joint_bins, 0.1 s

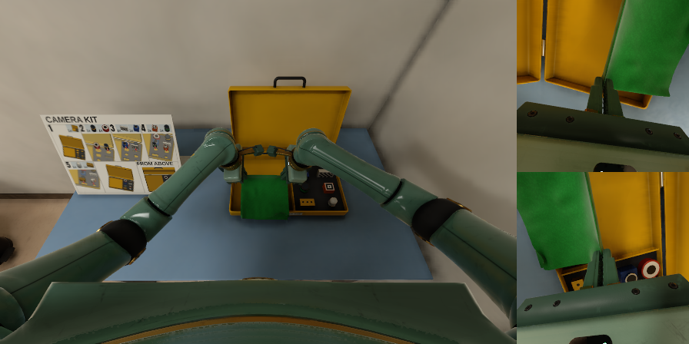R joints 42 25 -59 92 70 -91 -12, 474 -89 114, 21 22 -95, 98 1 22, 4. L joints 32 10 -42 89 61 -104 -16, 476 51 113, 21 -22 -95, -98 0 -21, 4. Torso joints 431. Base. Head 0 56. Camera 109 0 676, 56 0 -83, 0 -100 0

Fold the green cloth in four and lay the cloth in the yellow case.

129 123 128 115 120 139 118 10 132 126 126 113 120 144 117 10 128 128 128 128 128 128
